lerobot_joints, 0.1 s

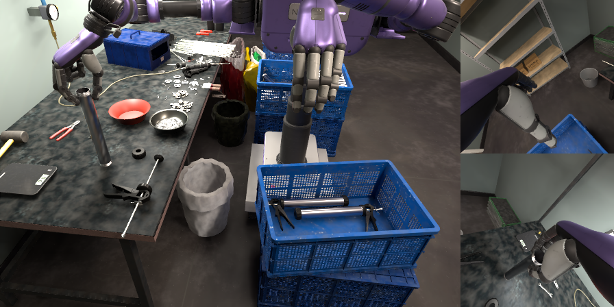R joints 85 81 -64 97 55 -94 69, 700 -877 1066, 0 0 -100, 50 -87 0, 40, tips 27 49 217, 41 116 219, 10 116 219, -17 70 107, -37 70 97. L joints 105 1 -72 77 60 -99 69, 819 -112 1204, 0 0 -100, -100 0 0, 168, tips 26 19 216, 37 -182 218, 7 -183 219, -22 -184 213, -49 -181 180. Torso joints 403. Camera 1700 -213 1635, -78 -9 -62, -12 99 0
{"right_j1.pos": 85.0, "right_j2.pos": 81.4, "right_j3.pos": -64.1, "right_j4.pos": 97.2, "right_j5.pos": 54.7, "right_j6.pos": -94.3, "right_j7.pos": 68.9, "right_grip.pos": 24, "right_thumb_x.pos": 26.8, "right_thumb_y.pos": 49.1, "right_thumb_z.pos": 216.9, "right_index_x.pos": 41.3, "right_index_y.pos": 116.0, "right_index_z.pos": 219.2, "right_middle_x.pos": 10.5, "right_middle_y.pos": 115.5, "right_middle_z.pos": 218.8, "right_ring_x.pos": -16.9, "right_ring_y.pos": 70.4, "right_ring_z.pos": 107.0, "right_little_x.pos": -37.0, "right_little_y.pos": 70.3, "right_little_z.pos": 96.5, "left_j1.pos": 105.4, "left_j2.pos": 1.1, "left_j3.pos": -71.9, "left_j4.pos": 76.6, "left_j5.pos": 59.8, "left_j6.pos": -99.3, "left_j7.pos": 68.8, "left_grip.pos": 100, "left_thumb_x.pos": 26.5, "left_thumb_y.pos": 18.6, "left_thumb_z.pos": 216.2, "left_index_x.pos": 36.8, "left_index_y.pos": -182.4, "left_index_z.pos": 218.3, "left_middle_x.pos": 7.0, "left_middle_y.pos": -183.0, "left_middle_z.pos": 219.2, "left_ring_x.pos": -21.9, "left_ring_y.pos": -183.9, "left_ring_z.pos": 212.8, "left_little_x.pos": -49.0, "left_little_y.pos": -180.8, "left_little_z.pos": 180.0, "t1.pos": 403.1}

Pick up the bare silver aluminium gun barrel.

{"right_j1.pos": 85.0, "right_j2.pos": 81.4, "right_j3.pos": -64.1, "right_j4.pos": 97.1, "right_j5.pos": 54.8, "right_j6.pos": -94.3, "right_j7.pos": 68.9, "right_grip.pos": 15, "right_thumb_x.pos": 28.7, "right_thumb_y.pos": 75.1, "right_thumb_z.pos": 209.8, "right_index_x.pos": 39.5, "right_index_y.pos": 102.6, "right_index_z.pos": 216.1, "right_middle_x.pos": 10.0, "right_middle_y.pos": 102.4, "right_middle_z.pos": 214.6, "right_ring_x.pos": -16.9, "right_ring_y.pos": 71.4, "right_ring_z.pos": 102.0, "right_little_x.pos": -37.0, "right_little_y.pos": 71.3, "right_little_z.pos": 92.6, "left_j1.pos": 105.4, "left_j2.pos": 1.1, "left_j3.pos": -71.9, "left_j4.pos": 76.7, "left_j5.pos": 59.8, "left_j6.pos": -99.3, "left_j7.pos": 68.9, "left_grip.pos": 100, "left_thumb_x.pos": 26.5, "left_thumb_y.pos": 18.6, "left_thumb_z.pos": 216.2, "left_index_x.pos": 36.8, "left_index_y.pos": -182.4, "left_index_z.pos": 218.3, "left_middle_x.pos": 7.0, "left_middle_y.pos": -183.0, "left_middle_z.pos": 219.2, "left_ring_x.pos": -21.9, "left_ring_y.pos": -183.9, "left_ring_z.pos": 212.8, "left_little_x.pos": -49.0, "left_little_y.pos": -180.8, "left_little_z.pos": 180.0, "t1.pos": 403.1}
